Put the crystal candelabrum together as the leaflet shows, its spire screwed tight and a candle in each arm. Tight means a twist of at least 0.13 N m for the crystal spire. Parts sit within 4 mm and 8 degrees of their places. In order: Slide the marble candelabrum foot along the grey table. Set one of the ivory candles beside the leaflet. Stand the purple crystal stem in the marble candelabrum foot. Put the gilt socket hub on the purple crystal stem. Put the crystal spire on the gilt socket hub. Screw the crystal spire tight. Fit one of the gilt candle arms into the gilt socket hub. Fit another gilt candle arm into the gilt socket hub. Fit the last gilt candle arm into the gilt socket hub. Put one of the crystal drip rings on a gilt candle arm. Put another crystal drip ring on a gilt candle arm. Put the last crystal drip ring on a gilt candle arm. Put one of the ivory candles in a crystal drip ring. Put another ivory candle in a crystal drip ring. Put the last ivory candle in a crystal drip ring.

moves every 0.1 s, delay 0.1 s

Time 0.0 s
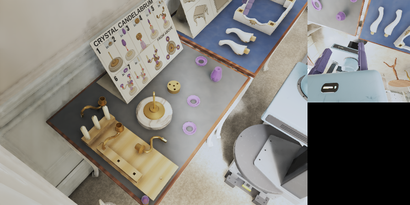C557 R586643463486599492519511597072e644555416

hold
B500500503
B500500512
B500500525
B500500537
B500500548
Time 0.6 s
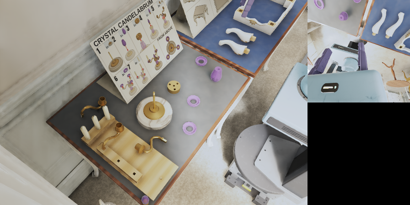C557 R581643457487599491513511599072e642555413

B500500557
B500500565
B500500570
B500500574
B500500575
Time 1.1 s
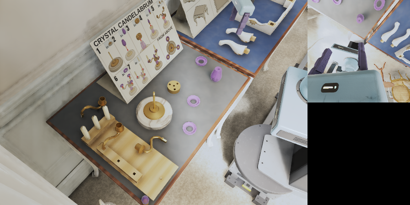C557 R567643431490599488488511599072e637555404

B500500574
B500500574
B500500569
B500500560
B500500553
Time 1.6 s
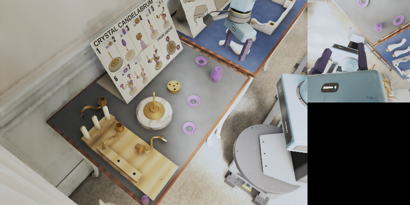C557 R560643401493599486462511592072e634555393

B500500543
B500500532
B500500520
hold
hold
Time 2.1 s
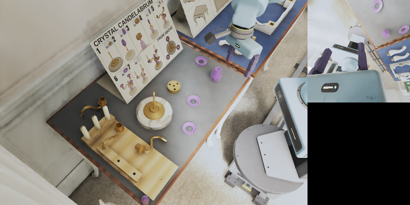C557 R559643388495599485452511587072e634555389

hold
R500502500 B500500501
R500507500e500507500
R500515500e501516500
R500521500e500522500
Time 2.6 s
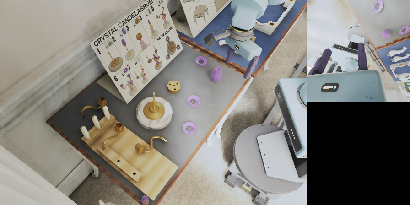C557 R559647388495599485452511587072e634558389

R500525500e498522500
R500525500e498521500
R500523500e499521500
R500521500e500520500
R500520500e500520500
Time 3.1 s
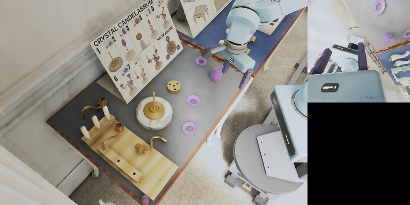C557 R559658388495599485452511587072e633568389

R500519500e500520500
R500519500e501520500
R500518500e501520500
R500513500e504519500
hold
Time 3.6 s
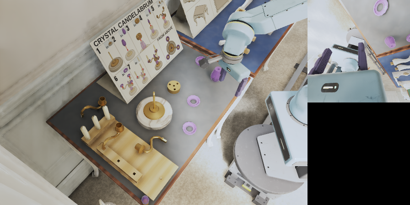C557 R559669388495599485452511587072e634581389

R500501500
hold
hold
hold
R488502499500503502460
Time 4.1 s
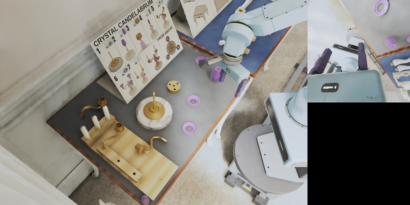C557 R559669388495599485452511587072e634581389

R473504499501506504460
R458506499501510505461
R448507498501512507500
R441509498501514509500
R440508498501514509500
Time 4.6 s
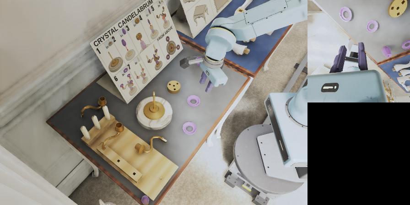C557 R536673388482598489469505595030e618587387

R440507498501514509500
R440508498501514509500
R447507498501513509500
R455506499500511508500
R466504500500508506500
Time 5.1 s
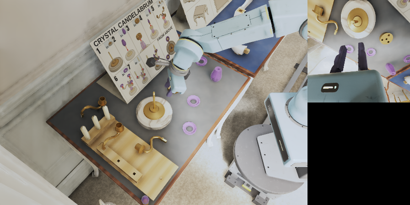C557 R508676388467594497491501600030e602597383

R477503500501505504500
R489501500
R496500499500501501500
hold
R500500500
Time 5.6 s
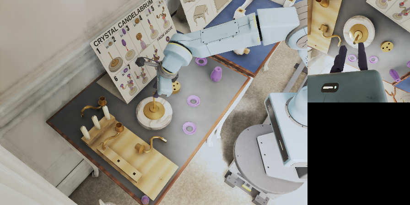C557 R500677388463593499498500600030e595602380

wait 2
R499510499
R497521498
R496526498
R496523498
R497518498
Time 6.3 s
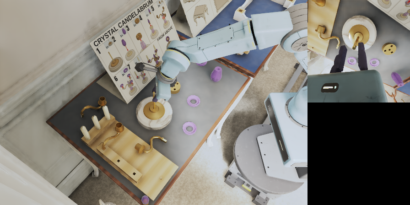C557 R499686387463593499498500600030e591606379

R498512497
R500506498
hold
hold
R500500500500500500470
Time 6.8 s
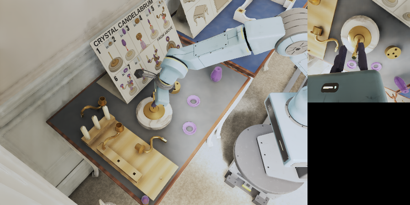C557 R498690386463593499498500600030e590607379

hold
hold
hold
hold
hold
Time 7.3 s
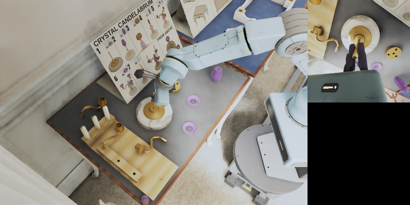C557 R498690386463593499498500600008e590607379

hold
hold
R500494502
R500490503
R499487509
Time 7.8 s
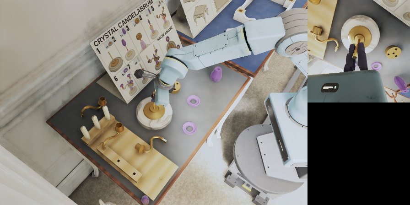C557 R498690386464593499498500600007e590607379

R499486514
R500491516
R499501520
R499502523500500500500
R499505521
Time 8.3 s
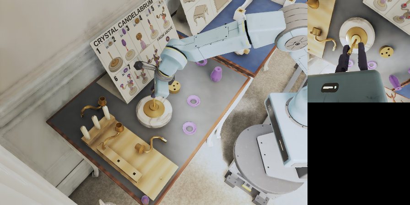C557 R497686393462592498497501600019e591606384

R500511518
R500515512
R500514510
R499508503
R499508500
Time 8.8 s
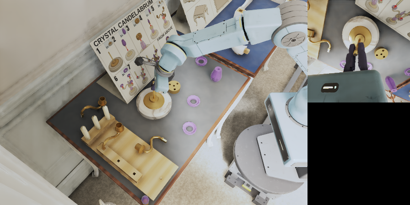C557 R498688398462592499497500600007e590606386

hold
hold
R499508499500500499522
hold
hold
hold
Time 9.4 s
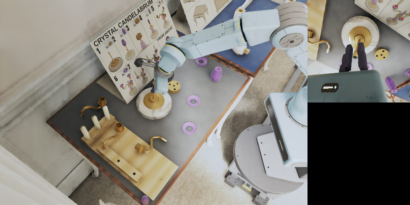C557 R497690398463593499498500600028e589607386

hold
hold
R501501500
R501501501
R500500502
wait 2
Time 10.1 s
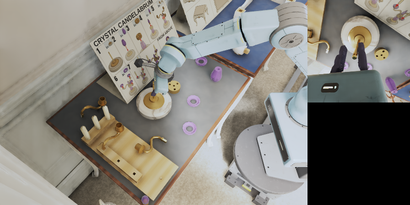C557 R497690398463593499497500600030e589607386

hold
R500492500
R500482500
R497474498
R490473496500500501500
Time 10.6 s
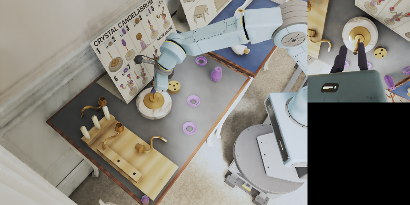C557 R497683398463593499497500600030e591606385

R473483489500500506500
R457496482499499510506
R448509479499499512500e473529497
R449514479499499512500e472534497
R450515480499499512500e472538495
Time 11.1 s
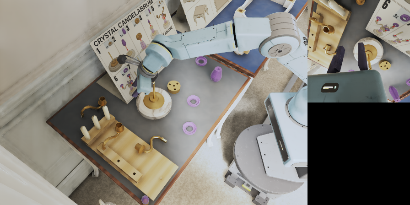C557 R475681390448585498496500600036e580617383

R452515480500499511500e473541494
R459512484500499510500e477538495
R467509487500499508500
R478507491500499506500
R486505494499499504500
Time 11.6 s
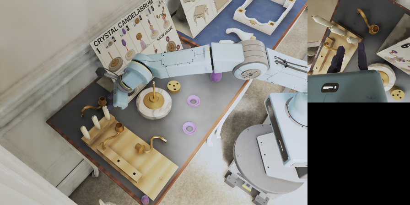C557 R456687382436577497495500600036e570634381

R492502497
R496502499
R498501499
hold
hold
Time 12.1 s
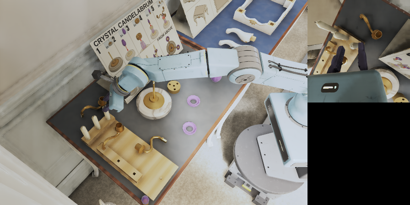C557 R453688381434575496494500600036e567640381

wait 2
R498509498
R496518496501500500500
R494524496
R494521498
R495516498
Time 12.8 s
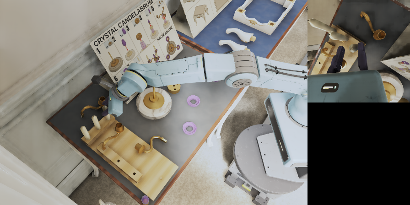C557 R451696380434575496494500600036e565646380

R497510497
hold
R500501500
hold
R500500500500500500464
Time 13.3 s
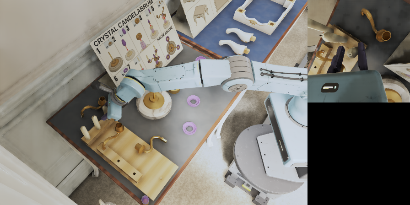C557 R450699379434575496494499600036e564649380

hold
hold
hold
hold
hold
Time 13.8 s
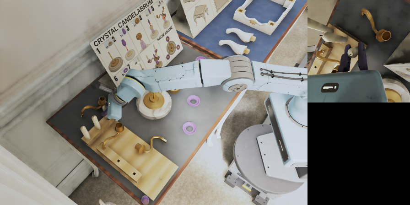C557 R450699379434575496494500600017e564649380

hold
hold
R500491500
R500481500
R501473500
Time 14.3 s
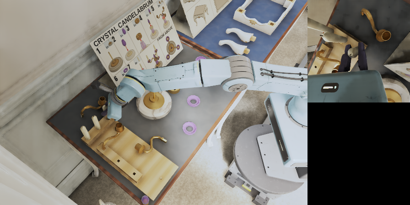C557 R450698379434575496494500600017e564648380

R503469502
R511463510500501500500
R519461518
R527472525499502500500
R530490527
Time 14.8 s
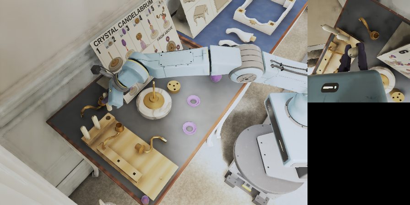C557 R456678384434575497495499600017e572630382

R534498531500503500500
R538501535
R542504538500503499500
R544505540500503499500e528468528
R544505539500503499500
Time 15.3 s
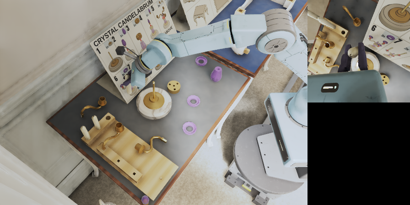C557 R474678401434575500500500600017e584612390

R543505540500503500500
R543506540500503500500
R542505540500503499500
R543505540500503499500
R543505540500503500500
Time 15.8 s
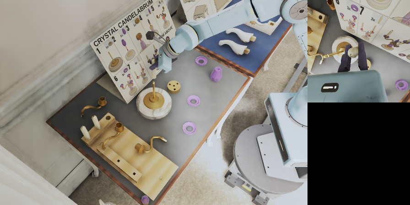C557 R499681422434575504506499600017e601599406

R542508540500503500500
R540514537499503500500
R535522532500503500500
R524528523500502500500
R513529512
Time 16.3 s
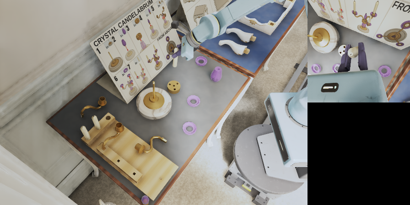C557 R521687443434575508512500599017e616596425

R506522506500501500500
R502514502
R500508500
R500504500
hold
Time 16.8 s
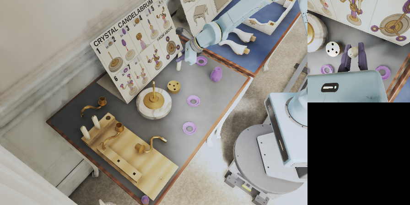C557 R525698446434575509513499599017e616602435

hold
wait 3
R499503500500500499500
R499506500
R499507500
R500505501501500500500
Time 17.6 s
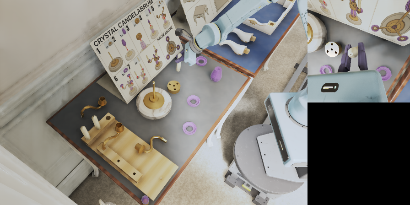C557 R525700446435575509513499599017e614603436

R500504500
R500503500
R500502500
hold
hold
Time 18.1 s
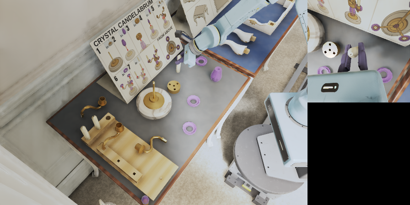C557 R525701446435575509513499599017e614603436

R500501500500500500514
hold
hold
hold
hold
hold
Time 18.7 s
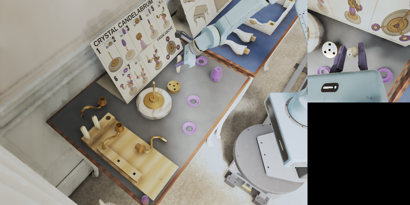C557 R525702446435575509513499599031e614603436

R500500501
R500500503
hold
hold
hold
R501492500
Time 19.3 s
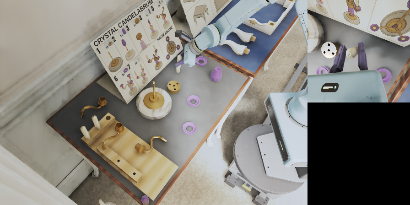C557 R525702447435575509513499599031e614604437

R502483500
R507478499500500499500
R516480497499501498500
R532489494499501496500
R547499493499501495535
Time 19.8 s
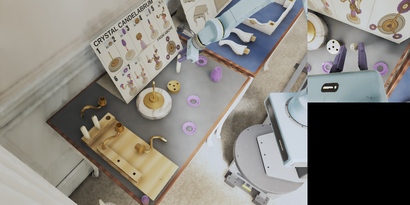C557 R530693446436577509513499599031e621595430

R552504492499501495500
R554505491499501494500
R552505491499501494500
R549504492499501494500
R543503494499501495500
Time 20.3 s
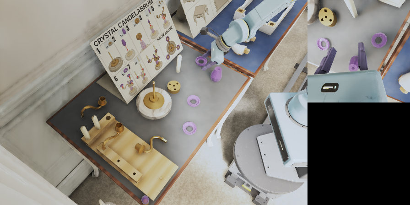C557 R558695440445583509515500599066e638588426

R533503494499501496500
R522503496
R514502498500500498500
R508501499
R504500499
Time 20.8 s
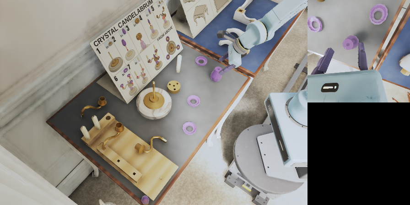C557 R572696438449586509516500599066e645586424

R502500500
hold
hold
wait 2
R498510499
R495521499
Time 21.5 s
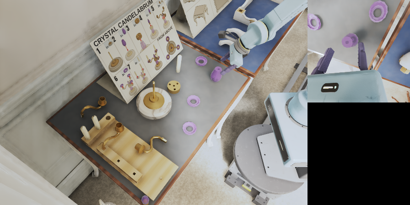C557 R573696438449586509516500599066e644586425

R494526499499500500500
R494525499
R495524499
R495522499
R497515498
